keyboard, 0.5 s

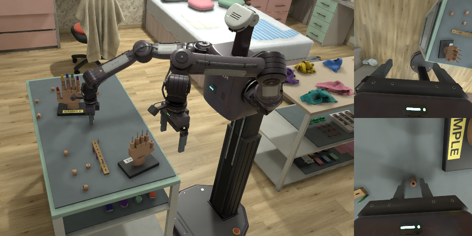R -357 1106 1432, 0 100 0, -14 0 99, 36. L 55 712 861, 0 100 0, -51 0 86, 110. Base. Camera 1978, 6 59 81, 99 -10 0

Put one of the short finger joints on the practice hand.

R> f5 x36
